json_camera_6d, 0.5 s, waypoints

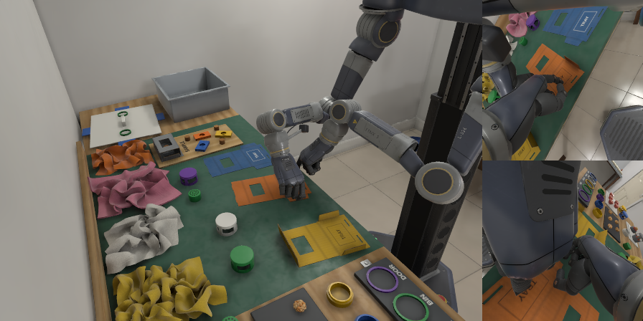R 156 106 1055, 3 78 62, 43 55 -71, 13, tips 18 27 107, 17 67 108, 6 44 74, -10 40 66, -21 39 60. L 242 44 1093, 29 81 52, 95 -19 -23, 0, tips 33 -78 95, 28 -109 121, 5 -40 64, -10 -37 59, -22 -38 54. Base. Camera 1523, -6 -83 -56
{"right": {"position": [0.156, 0.106, 1.055], "rotation": [0.901, -0.289, 0.323, 0.432, 0.553, -0.712], "gripper": 0.013, "thumb": [0.018, 0.027, 0.107], "index": [0.017, 0.067, 0.108], "middle": [0.006, 0.044, 0.074], "ring": [-0.010, 0.040, 0.066], "little": [-0.021, 0.039, 0.060]}, "left": {"position": [0.242, 0.044, 1.093], "rotation": [0.082, -0.559, 0.825, 0.954, -0.195, -0.227], "gripper": 0.000, "thumb": [0.033, -0.078, 0.095], "index": [0.028, -0.109, 0.121], "middle": [0.005, -0.040, 0.064], "ring": [-0.010, -0.037, 0.059], "little": [-0.022, -0.038, 0.054]}, "base": [0.000, 0.000, 0.000]}

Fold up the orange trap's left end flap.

{"right": {"position": [0.164, 0.117, 1.057], "rotation": [0.893, -0.295, 0.339, 0.449, 0.545, -0.708], "gripper": 0.013, "thumb": [0.018, 0.027, 0.107], "index": [0.017, 0.067, 0.108], "middle": [0.006, 0.044, 0.075], "ring": [-0.010, 0.040, 0.066], "little": [-0.021, 0.039, 0.060]}, "left": {"position": [0.248, 0.054, 1.097], "rotation": [0.065, -0.559, 0.826, 0.955, -0.205, -0.214], "gripper": 0.000, "thumb": [0.033, -0.078, 0.094], "index": [0.028, -0.110, 0.121], "middle": [0.005, -0.041, 0.064], "ring": [-0.010, -0.038, 0.059], "little": [-0.022, -0.038, 0.054]}, "base": [0.000, 0.000, 0.000]}
